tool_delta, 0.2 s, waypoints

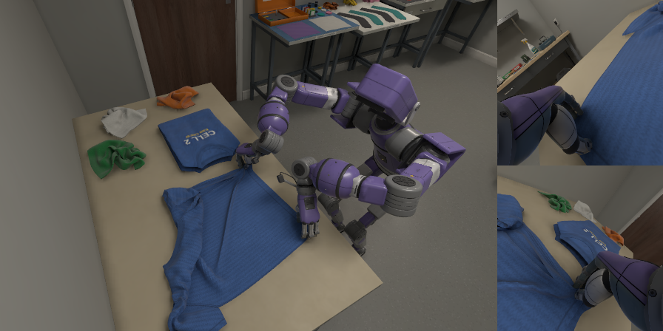R -3 858 801, -2 100 1, -75 -2 66, 0, tips 13 42 123, 23 55 125, 4 57 126, -13 50 122. L 203 881 532, 0 100 -2, -18 2 98, 49, tips 15 -15 124, 21 -79 126, 4 -79 125, -13 -79 122. Base. Camera 1697, 1 73 69, 100 -2 0

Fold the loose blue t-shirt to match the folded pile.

R500500500t507534481i497479490m500486493r500500500 L500500502500500500488t501488499i500507499m500503499r500506500
